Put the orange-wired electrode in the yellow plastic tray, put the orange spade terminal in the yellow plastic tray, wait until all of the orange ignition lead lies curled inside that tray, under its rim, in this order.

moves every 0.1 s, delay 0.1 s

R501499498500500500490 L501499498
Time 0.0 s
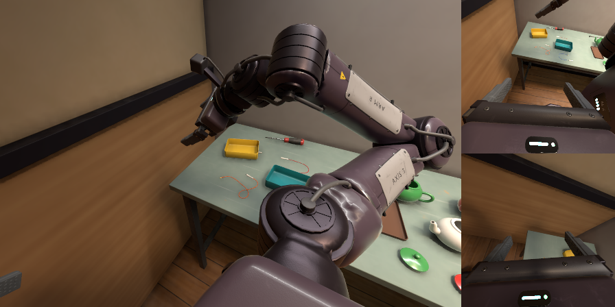C538 R479557356438562548531463588110e586549319 L451563265531558575593497464110e399562158

R502502501
R504506504500501500481e507498490
R508513510499502501500 L500500499
R513521516498503501479
R517528523498504501500
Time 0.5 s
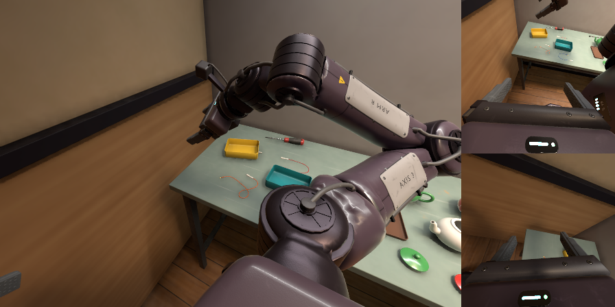C537 R482563360439563548534465588081e590550313 L451563265531558575593497464110e399562158

R520534527497505502490
R522537529497505502500
R523537530497505502490
R523538529497506501500
R523538527497507501489e503508492 Le500499500
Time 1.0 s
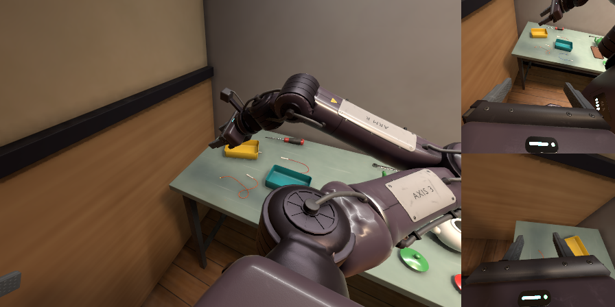C538 R493584377442564550543472586061e595554302 L451563265531558575593497464110e399562158

R524539522496508502500
R526540517494509503489
R529541512493511503500
R530542508493513503490e504510486
R531543505492514504500e502511488
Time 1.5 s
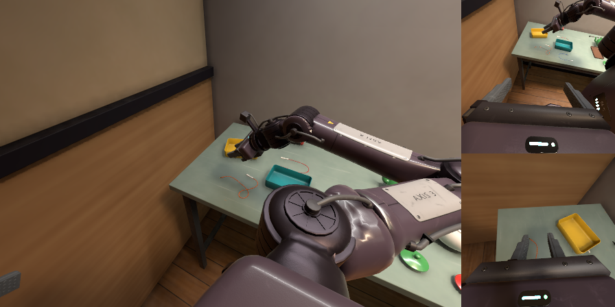C538 R508607386448567553560484578028e596558295 L451564265531558575593497464110e399562157

R531543504492514504500e501510490
R529540504492513503500e501501495
R525534503493511503500e500489501
R519526501495508502500e500486503
R513517500497506502500e499489504
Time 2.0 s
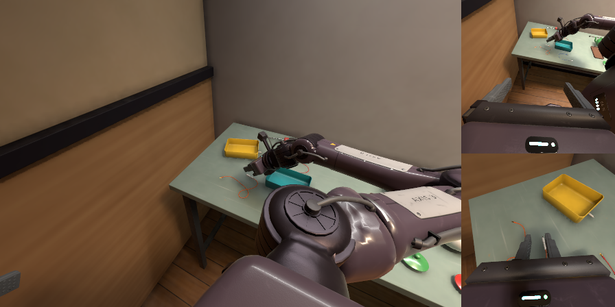C538 R522627388456572554576498565028e597557293 L451563265531558575593497464110e399562157

R507509500
R503502499
R501499499500500500500
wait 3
R500498498
R500497498
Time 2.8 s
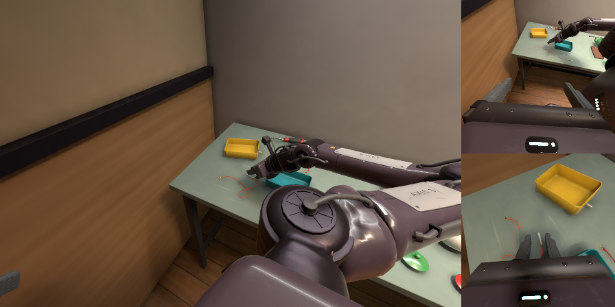C538 R524630389457572554578500562028e597555293 L451563265531558575593497464110e399562157

hold
hold
R500500499500500500496
R500503500499500499500e498495509
R498506502497501498494e496492516
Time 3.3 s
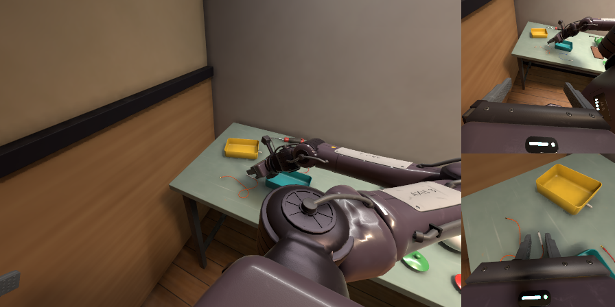C538 R523630389457573554578500562028e596554295 L451563265531558575593497464110e399562157

R497513505495501496500
R496518507494500495500
R496518506494500495500
R497515505496500496500
R498509502
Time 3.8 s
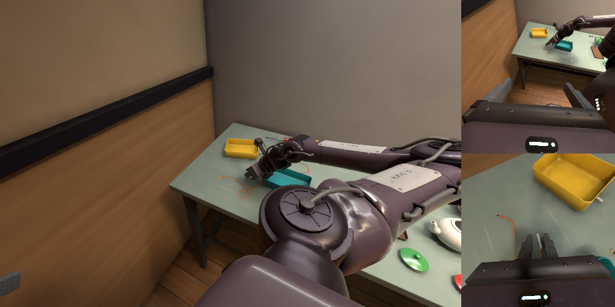C538 R521639392463581546578500562022e592553307 L451563265531558575593496464110e399562157

R499504500
R500501499500500500500
hold
hold
R500501499500500500478
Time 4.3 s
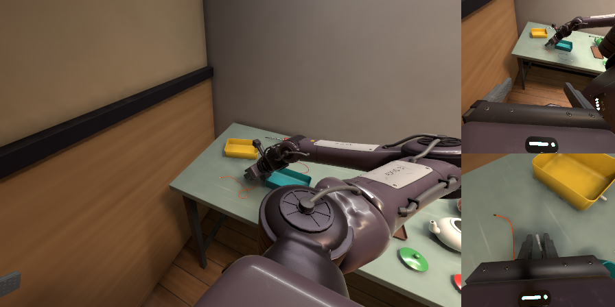C537 R521640393464581546579500562022e592553309 L451563265531558575593497464110e399562158

hold
hold
hold
hold
hold
hold
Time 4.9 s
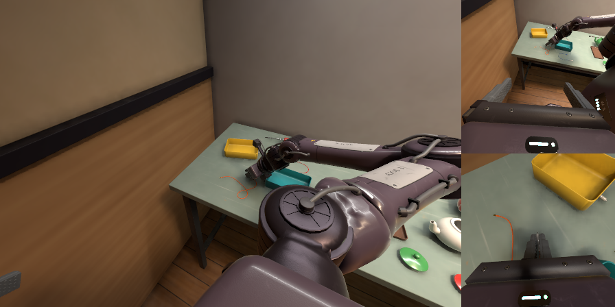C537 R521640393463581546579500562006e592553309 L451563265531558575593497464110e399562158

hold
hold
R500498500500501501500
R499494502501503501500
R499486506503506502500e502504496
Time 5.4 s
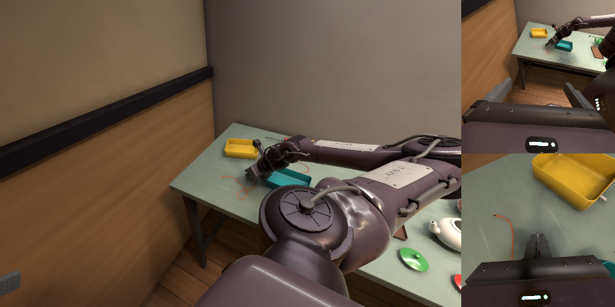C538 R521640393464580547579500561006e592553308 L451563265531558575593496464110e399562157

R499478508504508503500e503505494 L501499498
R499474512505511503500e500504497
R498473517506514503500e500505502
R496474522507515503500
R496477525507516502500
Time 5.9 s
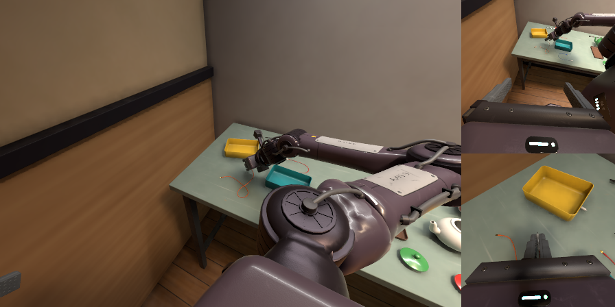C538 R520628401471574561590500544006e592556308 L451564265531558575593497464110e399562157

R496480527507517502500
R495481528506517502500
R497486529504516502500e484507527
R501492529502516501500
R505501529499517500500
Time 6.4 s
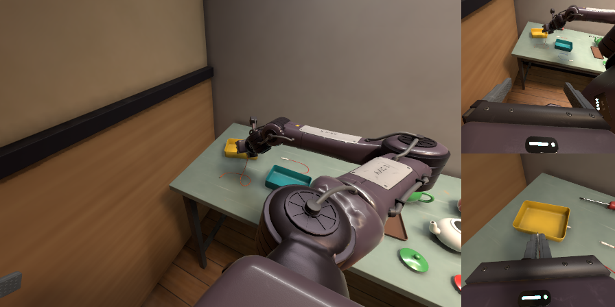C538 R518619417489567574599500514006e585558321 L451563265531558575593497464110e399562157

R508508528496517500500
R511514529494516501500
R513517528493515501500
R512516524493514500500
R509512519494512500500
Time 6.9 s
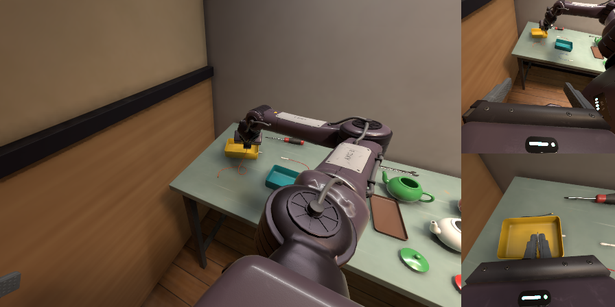C538 R524626433510573567599501484006e570557337 L451563265531558575593497464110e400562157

R506507513496509500500
R504504507498505500500
R503501502
R502499500500501500500
hold
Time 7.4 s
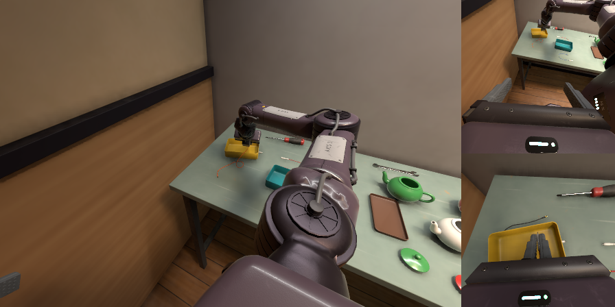C538 R526629438518577561596500472006e563556342 L451563265531558575593497464110e400562157

hold
hold
R500501498
R500504498
R500507499
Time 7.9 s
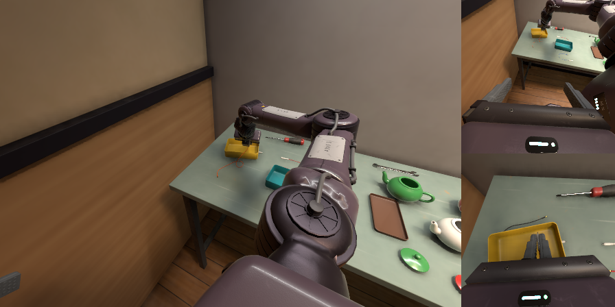C538 R526630439518577561596500472006e563556342 L451563265531558575593497464110e400562157

R501510499501499500500
R501512498
R501512498
R500508499
R500505499500500500514
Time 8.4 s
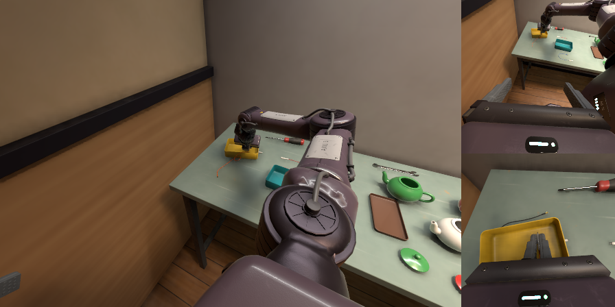C538 R526636439518577562596500472006e562556343 L451563265531558575593497464110e400562157

R500501498500500500510
R500499498
hold
hold
hold
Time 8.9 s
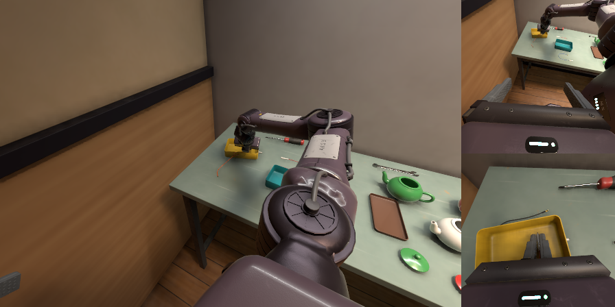C538 R526637439518577562596500472016e561556343 L451563265531558575593497464110e400562157

hold
hold
R501494498
R501489497
R500484496
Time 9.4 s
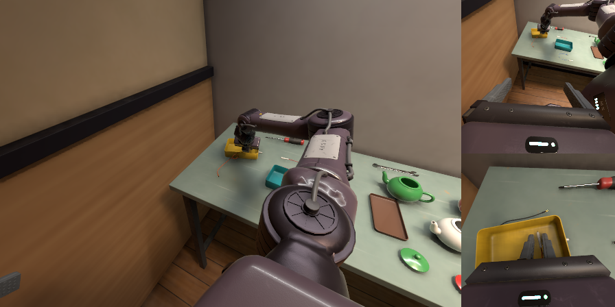C538 R526636438518577562596500472016e563556342 L451563265531558575593496464110e400562157

R498479494501500500503
R493477488502499500500e509504494
R487477481503496500505
R480481473504494499500
R475486466505492499500
